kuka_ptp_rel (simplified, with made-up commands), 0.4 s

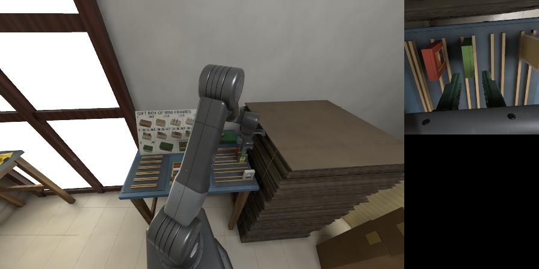R joints 50 44 79 0 57 56, 358 -451 935, 0 1 -100, -96 27 0, 29. Torso joints 478. Base. Camera -89 -32 1530, 73 -26 -63, -34 -94 0

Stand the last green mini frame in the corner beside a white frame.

PTP_REL {A1 0.89, A2 3.30, A3 -1.64, A4 -0.01, A5 -1.68, A6 -0.89}
